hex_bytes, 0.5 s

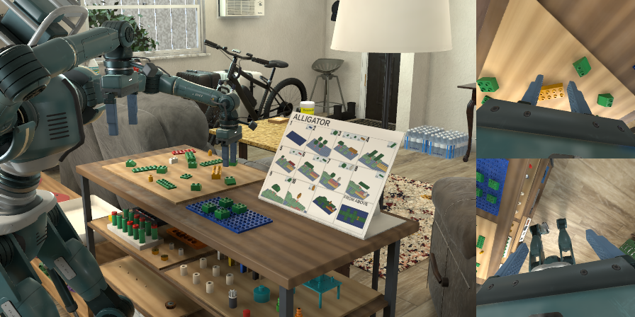R -274 263 1242, 0 100 0, -18 0 -98, 110. L -37 518 1805, -1 100 0, -44 -1 -90, 47. Base. Camera 590, 0 27 96, 100 1 0

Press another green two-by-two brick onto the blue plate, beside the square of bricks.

8008008008008008000005D02BB7FC7FB802625939800800800
